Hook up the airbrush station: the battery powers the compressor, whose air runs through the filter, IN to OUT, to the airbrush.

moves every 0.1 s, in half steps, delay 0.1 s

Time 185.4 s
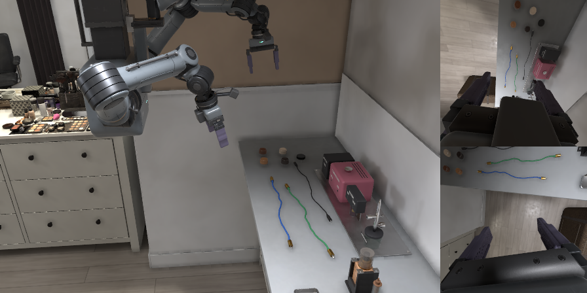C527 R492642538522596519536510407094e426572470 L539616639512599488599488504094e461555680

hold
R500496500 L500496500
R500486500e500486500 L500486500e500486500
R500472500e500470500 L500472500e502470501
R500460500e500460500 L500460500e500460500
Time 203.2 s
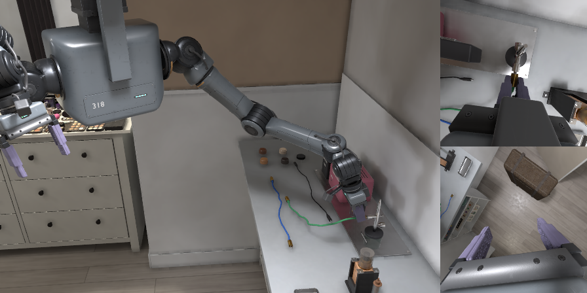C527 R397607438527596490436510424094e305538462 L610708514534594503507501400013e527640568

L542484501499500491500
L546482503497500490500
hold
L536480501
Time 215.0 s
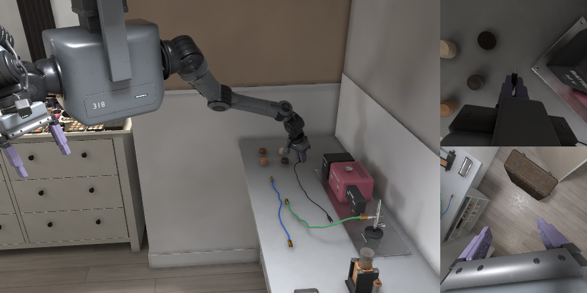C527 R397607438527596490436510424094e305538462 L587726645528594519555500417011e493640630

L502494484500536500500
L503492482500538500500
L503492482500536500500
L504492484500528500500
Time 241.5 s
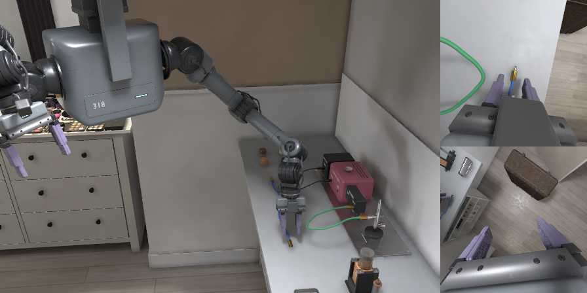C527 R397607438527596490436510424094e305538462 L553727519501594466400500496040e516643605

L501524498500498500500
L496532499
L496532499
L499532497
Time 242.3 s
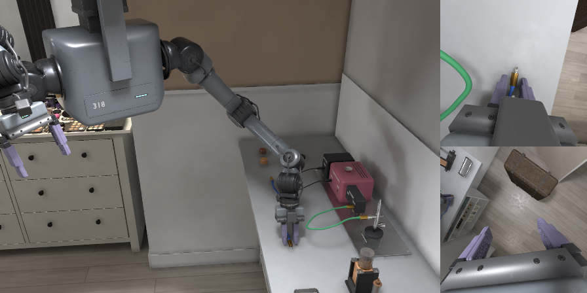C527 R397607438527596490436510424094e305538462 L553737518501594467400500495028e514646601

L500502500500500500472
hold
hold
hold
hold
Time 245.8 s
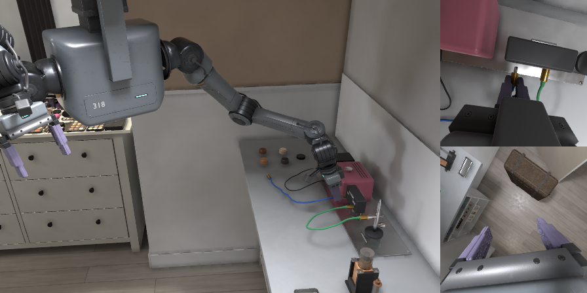C527 R397607438527596490436510424094e305538462 L603718557534594502507500400012e516644602

hold
hold
L507500498500502500500
L513498499
L518496498501502498500
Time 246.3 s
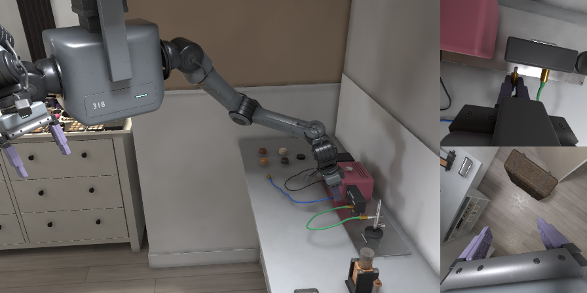C527 R397607438527596490436510424094e305538462 L603718557534594502506500400012e516644602

L518496498
L519496501499500497500
L525492501500500496500
L530488501500500494500
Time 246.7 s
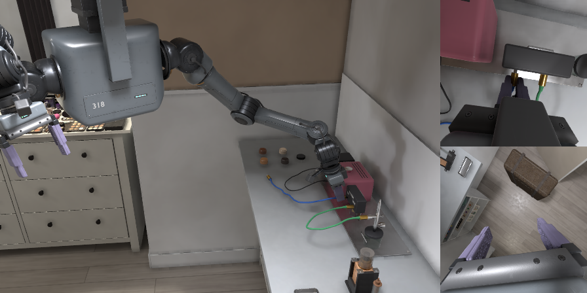C527 R397607438527596490436510424094e305538462 L606718557534594502505500400012e519643600

L533484502499498491500
L540482502
L544480502500498489500
hold
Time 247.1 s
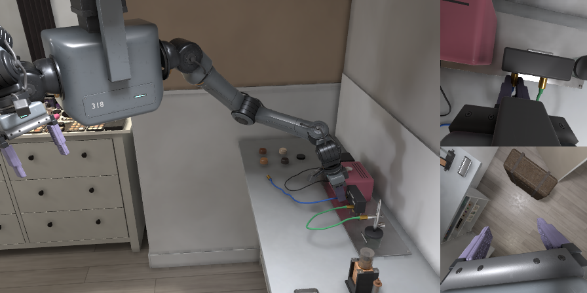C527 R396607438526596490436510424094e305538462 L607718557534594502505501400013e520642599

L539478500
hold
L536478501
L532480500
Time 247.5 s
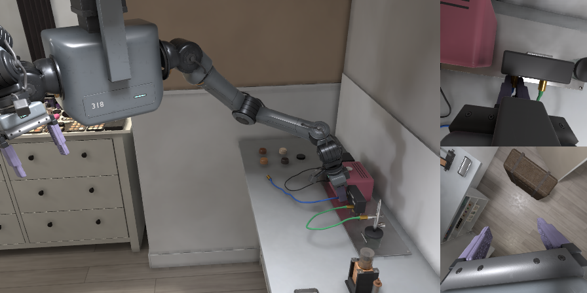C527 R396607438526596490436510424094e305538462 L608718558534594503505501400013e520642599

L517488500498498495500
L503496499498498499510
L500498500498500499507
hold
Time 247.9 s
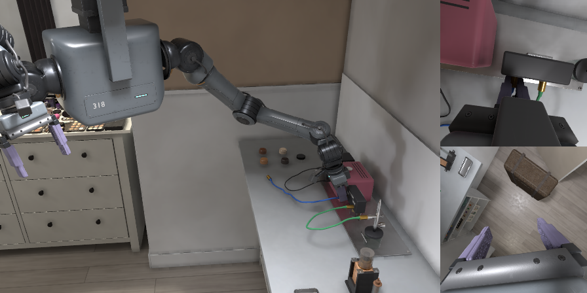C527 R397607438527596490436510424094e305538462 L608718557534594502505500400013e520643599

L500498500
L494500498500500500500
L475502499
L458502499
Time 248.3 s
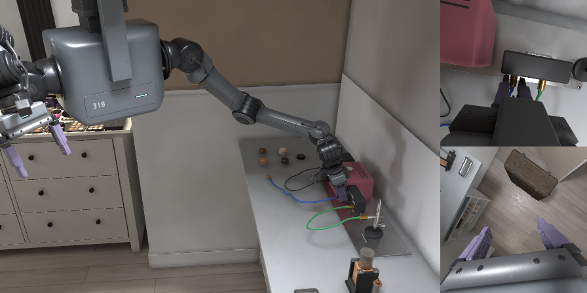C527 R397607438527596490436510424094e305538462 L606718557534594502505500400020e518643600

L466504500
hold
hold
L502500501500500500480
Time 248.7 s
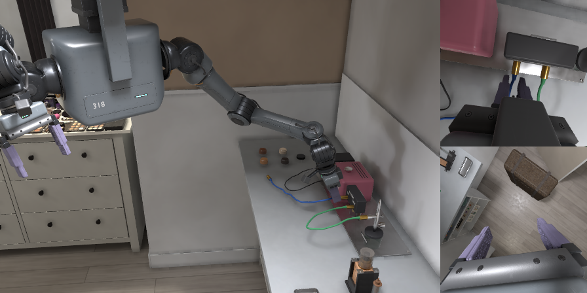C527 R397607438527596490436510424094e305538462 L602718557534594502505500400020e515645602

L500500500
hold
hold
hold
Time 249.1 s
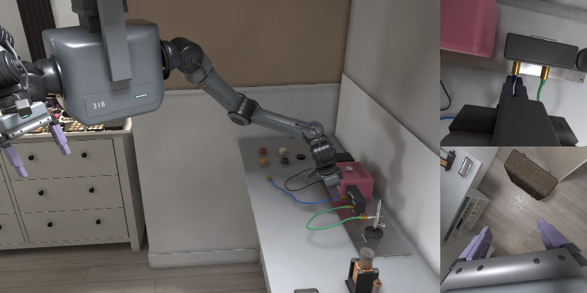C527 R397607438527596490436510424094e305538462 L602718557534594502505500400007e515645602

hold
hold
hold
L508494501501498498500
L517490500501498496500
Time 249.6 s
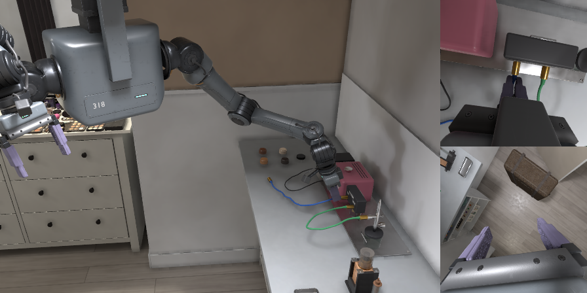C527 R397607438527596490436510424094e305538462 L602718557534594502505500400007e515645602

L525486501500500494500
L535482503500500489500
L544478502
L551474502499498487500
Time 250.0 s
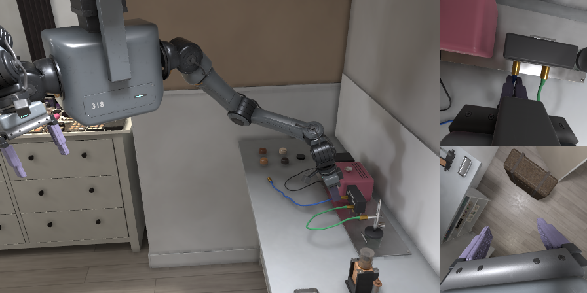C527 R396607438526596490436510424094e305538462 L602718557535594502504501400007e516644602

L551474502
L551474502
hold
hold
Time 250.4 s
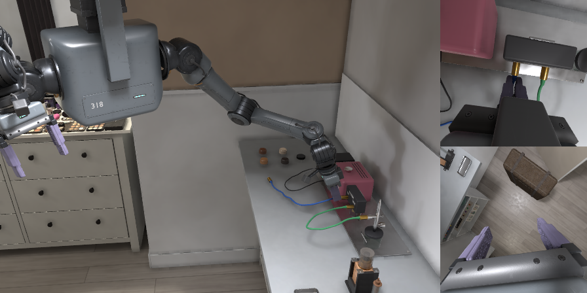C527 R396607438526596490436509424094e305538462 L603718557535594502504501400007e517644602

hold
L523488500498496495500
L503498499497496501500
L499500497
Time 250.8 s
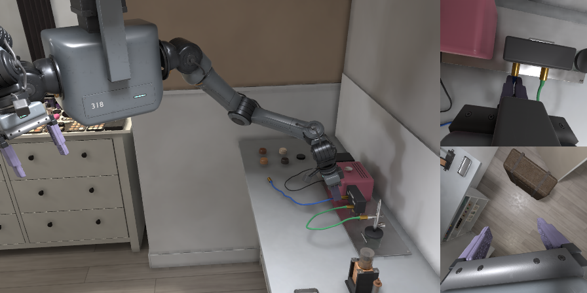C527 R397607438527596490436510424094e305538462 L603718557534594502505500400007e516645602

L499500497
hold
hold
L501500498499500502513
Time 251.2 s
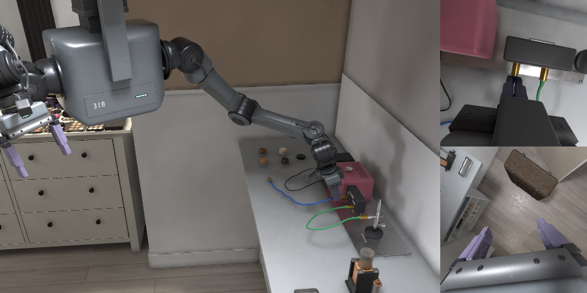C527 R397607438527596490436510424094e305538462 L603718557535594502505500400007e515645602

hold
L501500498
hold
hold
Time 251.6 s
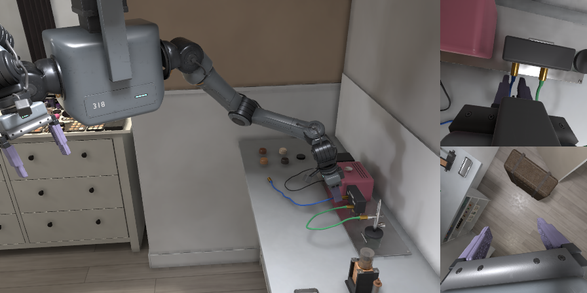C527 R397607438527596490436510424094e305538462 L603718557534594502505500400020e516645602

hold
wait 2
L490484503500484500520
L478468507500468500500
L465468519500464500500
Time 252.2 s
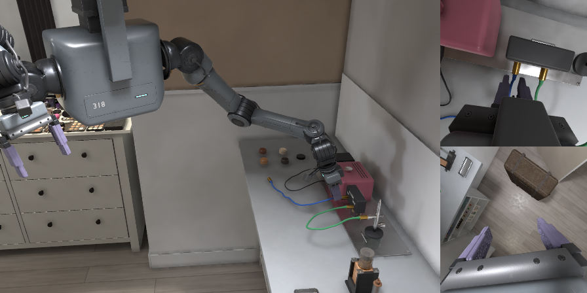C527 R397607438527596490436510424094e305538462 L601714557534594505517500402020e513647601

L460474532502464501500
L457482544502464501500
L459490546500464500500e456526498
L457498550500464500500
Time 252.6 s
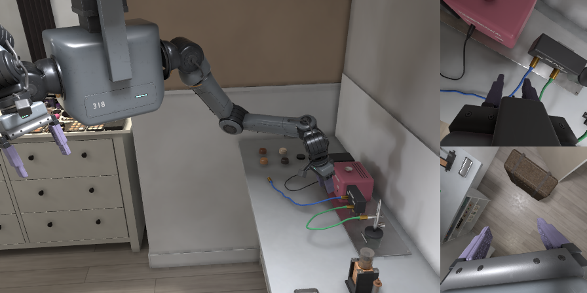C527 R397607438527596490436510424094e305538462 L591710566531594515544500410040e503654600

L458500552502464501500
L459502551502464501500
L459504551500464500500
L458506552500464500500
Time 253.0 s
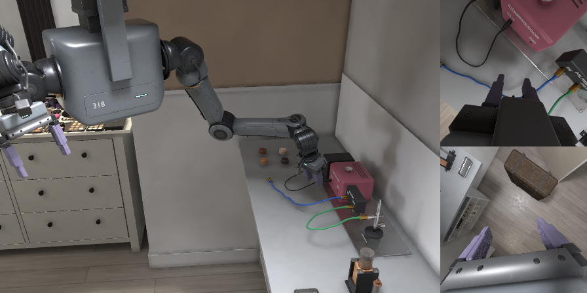C527 R397607438527596490436510424094e305538462 L582710577526594522567500425040e493659597

L459508551502464501500
L461506551502464501500
L461506551500464500500
L461508551500464500500
